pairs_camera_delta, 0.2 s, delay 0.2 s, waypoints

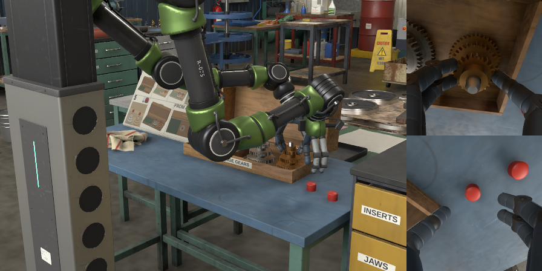R 316 82 1522, 2 96 27, 18 26 -95, 58, tips 0 -39 145, 12 37 146, -12 37 147. L 282 40 1689, 0 95 30, 79 19 -59, 41, tips 0 30 145, 12 -28 146, -12 -28 147. Base. Camera 600, -1 -96 -29

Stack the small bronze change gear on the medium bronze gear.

R: position x=+0 y=+9 z=+3 rotation rx=+0.0 ry=-0.2 rz=+0.2 grip=-6 thumb thumb_x=+0 thumb_y=+5 thumb_z=+0 index index_x=+0 index_y=-5 index_z=+0 middle middle_x=+0 middle_y=-5 middle_z=+0 | L: position x=+0 y=+1 z=+0 rotation rx=-0.1 ry=+0.3 rz=+0.4 grip=-14 thumb thumb_x=+0 thumb_y=-8 thumb_z=-1 index index_x=+0 index_y=+7 index_z=-1 middle middle_x=+0 middle_y=+7 middle_z=-1 | base forward=+0 left=+0 turn_left=+0.0
